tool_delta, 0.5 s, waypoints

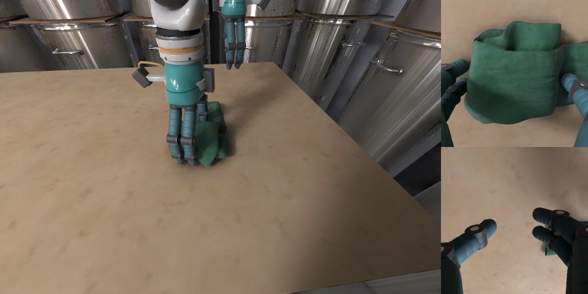R 29 144 484, 1 100 -1, 17 -1 -99, 40, tips 0 -29 145, 12 28 146, -12 28 147. L -50 218 249, 1 100 1, 19 -2 98, 103, tips 0 63 145, 12 -58 147, -12 -57 147. Base. Head -42 45. Camera 1035, 0 71 71, 100 0 0

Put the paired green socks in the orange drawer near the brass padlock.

R500500500500500500499t500500500i500500500m500499500 L500499502500500500484t500492500i500508500m500509500 E501500
